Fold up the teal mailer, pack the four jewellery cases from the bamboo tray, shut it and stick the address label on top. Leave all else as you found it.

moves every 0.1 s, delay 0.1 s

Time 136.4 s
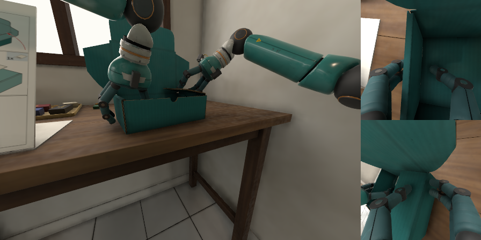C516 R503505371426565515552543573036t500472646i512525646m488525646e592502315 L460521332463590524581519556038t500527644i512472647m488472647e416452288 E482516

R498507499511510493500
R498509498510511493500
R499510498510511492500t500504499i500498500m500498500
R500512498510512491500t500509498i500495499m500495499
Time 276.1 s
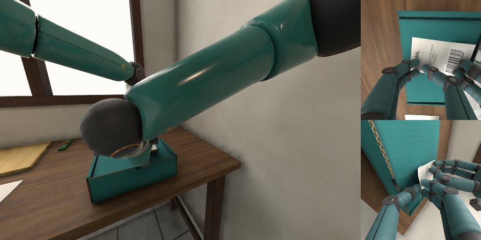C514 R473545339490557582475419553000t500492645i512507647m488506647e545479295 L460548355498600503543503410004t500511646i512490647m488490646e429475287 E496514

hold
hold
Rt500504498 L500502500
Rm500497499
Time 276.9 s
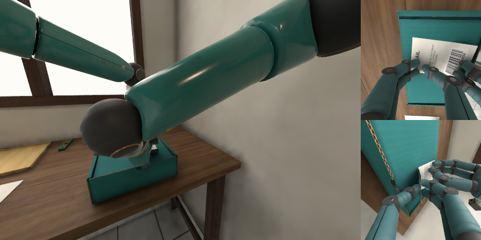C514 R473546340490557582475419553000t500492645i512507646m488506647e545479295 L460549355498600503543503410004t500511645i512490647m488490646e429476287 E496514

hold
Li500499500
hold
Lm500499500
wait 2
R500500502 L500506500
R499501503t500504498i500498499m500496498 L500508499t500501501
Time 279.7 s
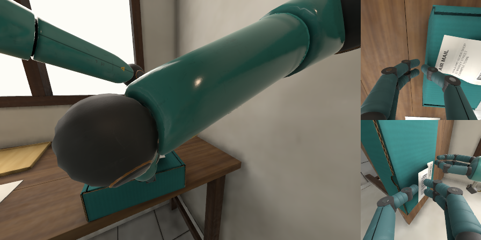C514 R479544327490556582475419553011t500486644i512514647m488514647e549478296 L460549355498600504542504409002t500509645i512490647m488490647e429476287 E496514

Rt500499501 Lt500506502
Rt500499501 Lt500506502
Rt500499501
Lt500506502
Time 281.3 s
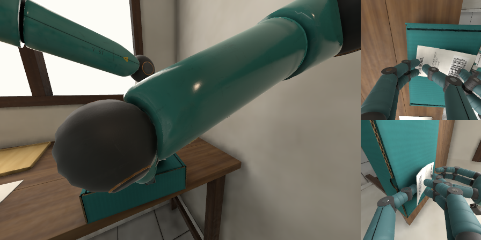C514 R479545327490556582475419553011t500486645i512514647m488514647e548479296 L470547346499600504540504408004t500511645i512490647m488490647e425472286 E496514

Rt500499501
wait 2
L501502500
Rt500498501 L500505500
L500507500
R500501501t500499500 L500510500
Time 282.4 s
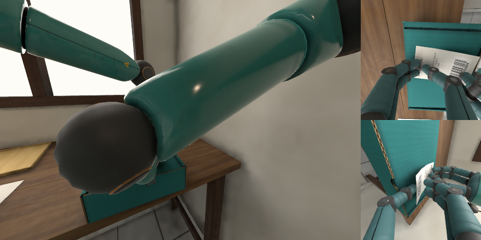C514 R479545327490556582475419553013t500484646i512514647m488514647e548479296 L471549346499600504540504408004t500511645i512490646m488490646e426473287 E496514

hold
hold
Lm500499501
Lt500501502
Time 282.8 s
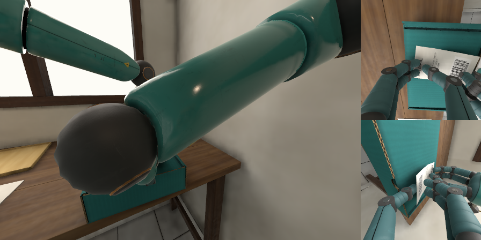C514 R479546327490557582475419553012t500485646i512514647m488514647e548479296 L470549346499600504540504408004t500511645i512490646m488490646e426473287 E496514

Li500499501
R501498501
R501497499 L500515500t500501502m500499501
R502497498 L500514500
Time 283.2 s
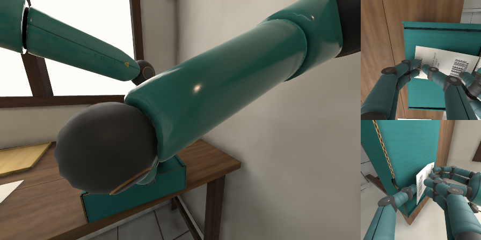C514 R479545327490557582475419553012t500485646i512514647m488514647e548479297 L471549346499600504540504408004t500511645i512490646m488490646e426473287 E496514

R502497497
R503497496 Lt500502502
R503498495
R503499494
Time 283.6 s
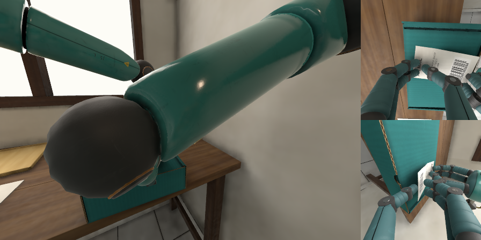C514 R480544324490556582475419553012t500485646i512514647m488514647e549478297 L471549346499600504540504408003t500510645i512490647m488490646e426473287 E496514

R503500495 Lt500503502
R502500497 Lm500500502
R501500499
Lm500500501
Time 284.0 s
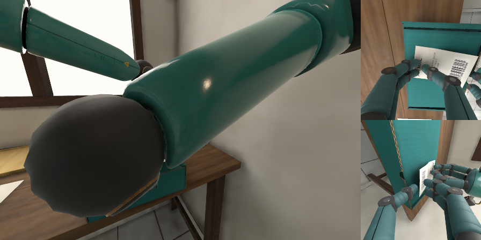C514 R481544321490556582475419553012t500485646i512514647m488514647e549478297 L471549346499600504540504408003t500510645i512490647m488490647e426473287 E496514

Lt500503502
hold
Lm500499501
hold
R500500504
hold
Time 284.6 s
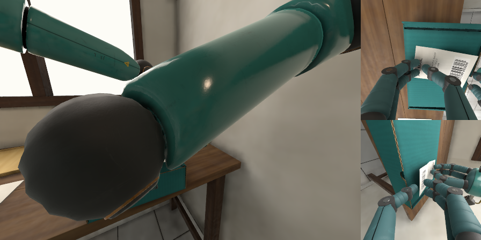C514 R481544321490556582475419553012t500485646i512514647m488514647e549478297 L471548346499600504540504408003t500511646i512490647m488490647e426473287 E496514

Lt500504502
Li500501500
Lt500504501
R500501501499501499500 L500514500
R504501493495502498500 L499510499499501501500i500500499m500498500
R509501484490503497500 L499506498499502501500
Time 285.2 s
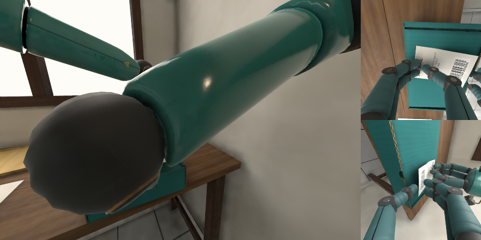C514 R481544322491557582475419553012t500485646i512514647m488514647e549478297 L470549346499600504540504408004t500511645i512491647m488491647e426473287 E496514

R512506479487502497500 L499505498499502501500m500497501
R512513478486499497500 Lt500504502
R509522483488498497500 Li500500501
R506527490491498499500
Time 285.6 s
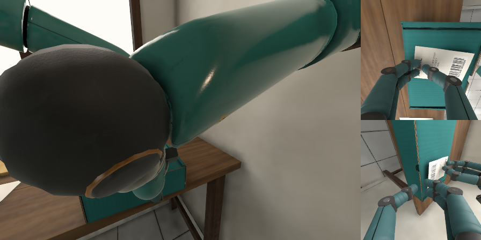C514 R486546313494570571473431567012t500485646i512514647m488514647e552477297 L470548345498600503538504407004t500511645i512490646m488490646e426473287 E496514

R503529498 L498505499
R501526505499499502500e506519498
R498517508502499502500 L499505497
R498510508503499502500 L500505495
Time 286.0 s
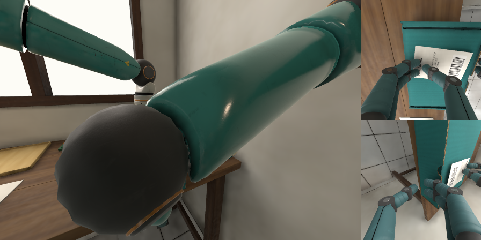C514 R487558311493575565471436571012t500485646i512514647m488514647e555484296 L470548345498600503538504407004t500511646i512490647m488490647e426473287 E496514

R497505509505500502500 L500506493
R496502510506500503500 L500506493
R494502513506500503500 L501506493m500501500
R493502516506500503500i500505502 L501506493
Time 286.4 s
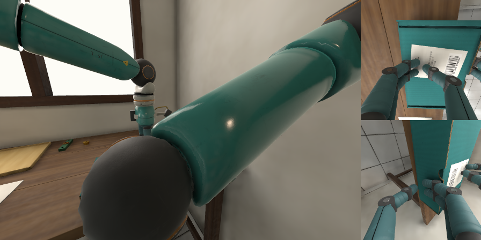C514 R486560315490570570473430566010t500485646i512510645m488514647e555487296 L471549343498600504538504407006t500512646i512490647m488488647e425472286 E496514

R493502517506500503500i500506502 L500507493m500502500
R494502517506501502500i500507503 L500507492
R494501516505501502500i500509503 L501506491
R495501515505500502500 L502506490t500503501m500502499
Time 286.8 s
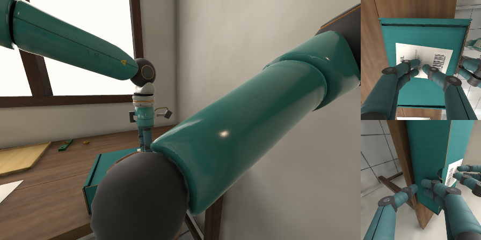C514 R484560321487563577476423559009t500485646i512509645m488514647e553489295 L471549341498600504538504407005t500511646i512490647m488489647e423472286 E496514

R495501513504500502500i500510502 L502506490
R496500510 L502506490
Ri500511503 L501506491
R499499505501500500500i500512503 L501506492m500500501
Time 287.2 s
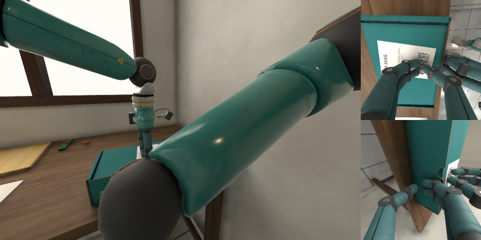C514 R482561325486559580477420555010t500485646i512510645m488514647e552490295 L472549337498600504537504407004t500511645i512490647m488491646e421471285 E496514

hold
R499499504i500513504m500501500 L500506497m500499500
Ri500513504 Li500499500
Lt500502501
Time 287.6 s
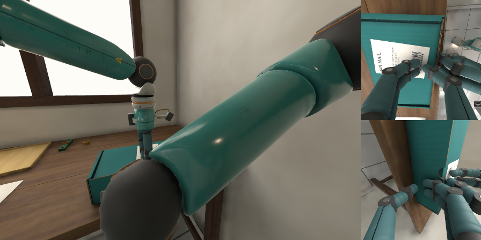C514 R482561325486558580477419554011t500485646i512512646m488514647e552490295 L473549335498600504538504407005t500512646i512490647m488490647e420471285 E496514

R500498502i500513504 L499504498
R505492494500501500500i500514504 L496496500t500502501
R512485485 L492486502500500501500
R517480477499501499500i500505501 L486473507502500501500t500499500i500501500
R519476475498501499500t500497500i500496498m500503500 L481468509503500501500t500502499i500497500m500497500
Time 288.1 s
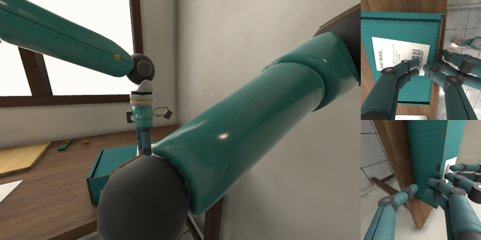C514 R484557322486558580477419554017t500485646i512524649m488514647e554488295 L471546335498600503538504407007t500513646i512489647m488490646e419469285 E496514

R520472479496501497500t500491500i500499497m500509500 L477466512503500501500t500510499i500489500m500488500
R521469486494502495500 L474468514503500502500t500511499i500488500m500488500
R516471498491503493500i500501499m500506500 L475470515503500502500
R510476509490503492500 L477472513503500501500
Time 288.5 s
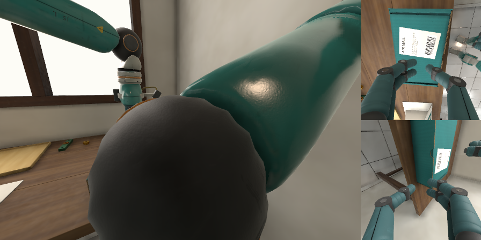C514 R493545313490563577475423559026t500478646i512522647m488521647e560479297 L462532340496600508537509408022t500520646i512482647m488481646e413461282 E496514

R505479515492502494500 L481476511503500501500
R503482515495501497500 L485482509
R502490510498501499500 L492491506
R501497504 L497497502
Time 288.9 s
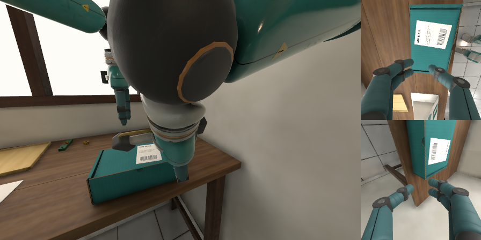C514 R496536318497572569471433569030t500476646i512523647m488523647e564468296 L453521345495599512537513408030t500524645i512477647m488477646e410457280 E496514

hold
hold
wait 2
R500501499 L501502500
R500501498
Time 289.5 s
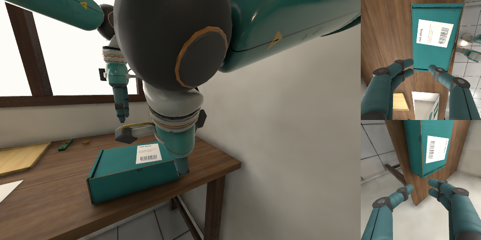C514 R497535319498572569472433569030t500476646i512523647m488523647e565467296 L452520346494599512537513408030t500524645i512477647m488477646e410456280 E496514

hold
hold
R500501500
hold
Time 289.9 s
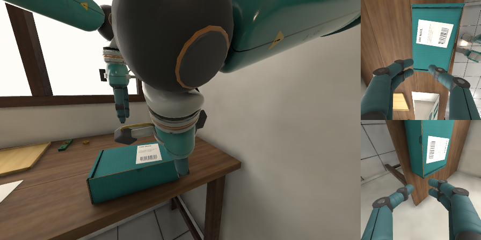C514 R497535318498572569472433569030t500476646i512523647m488523647e565467296 L452521346494599512537513408030t500524645i512477647m488477646e410456280 E496514

hold
hold
hold
hold
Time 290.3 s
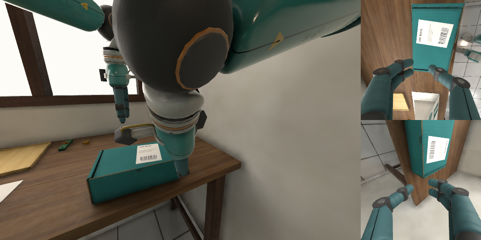C514 R497535318498572569472433569030t500476646i512523647m488523647e565467296 L452521346494599512537513408030t500524645i512477647m488477646e410456280 E496514

done
